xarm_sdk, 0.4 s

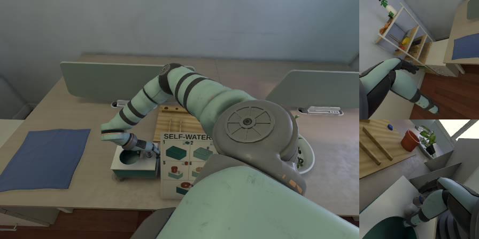R 357 -274 849, -3 -1 -100, -82 -58 3, 64, tips 11 0 106, 18 76 106, 3 77 106. L 384 411 1392, 0 0 -100, -100 0 0, 81, tips 13 10 103, 18 -89 104, 3 -90 105. Base. Head -54 48. Camera 56 -63 1482, 37 -54 -75, -81 -59 3
right.set_servo_cartesian([356.8, -273.8, 849.1, 178.2, 0.6, -54.9])
right.set_gripper_position(674)
right.move_thumb(11.4, 0.4, 105.6)
right.move_index(17.6, 76.5, 106.2)
right.move_middle(3.0, 77.3, 105.9)
left.set_servo_cartesian([384.4, 410.8, 1392.5, -180.0, 0.2, -90.1])
left.set_gripper_position(850)
left.move_thumb(12.7, 10.4, 103.3)
left.move_index(17.8, -89.1, 104.3)
left.move_middle(3.4, -89.5, 105.2)
base.move(0.0, 0.0, 0.0)
head.move(-53.7, 47.6)

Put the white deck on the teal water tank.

right.set_servo_cartesian([357.6, -274.7, 843.2, 178.1, 1.1, -54.4])
right.set_gripper_position(517)
right.move_thumb(12.0, 27.5, 104.7)
right.move_index(17.1, 55.3, 105.2)
right.move_middle(3.3, 67.3, 104.9)
left.set_servo_cartesian([384.6, 410.7, 1392.4, -180.0, 0.2, -90.1])
head.move(-53.5, 47.6)
